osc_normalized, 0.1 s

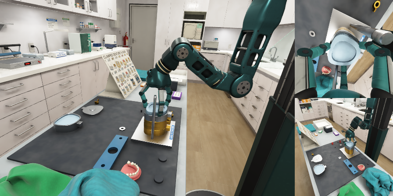R 388 113 1008, 0 -1 -100, -100 5 0, 82, tips 0 -47 152, 44 26 152, -43 25 152. Base. Camera 253 690 1287, 27 -89 -38, -95 -31 5

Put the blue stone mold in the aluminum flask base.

[0.000, 0.000, 0.000, 0.000, 0.000, 0.000, -0.12, 0.000, -0.007, 0.001, 0.003, 0.008, 0.002, -0.005, 0.009, 0.003, 0.000, 0.000, 0.000]
